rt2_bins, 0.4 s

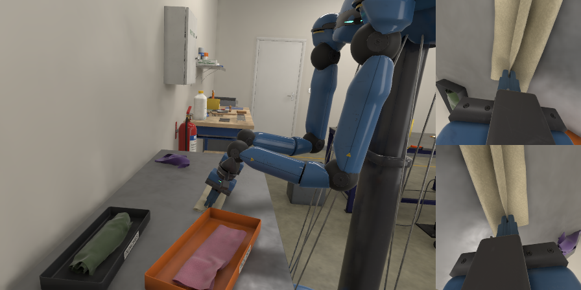R 470 -113 23, 41 -2 -91, 91 -7 41, 3. L 499 98 23, 40 -6 -91, -91 13 -40, 4. Base. Camera 418 998 469, 7 -97 -24, -100 -8 5

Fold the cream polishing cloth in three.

0 127 129 130 130 157 128 214 127 128 130 132 157 129 217 128 128 128
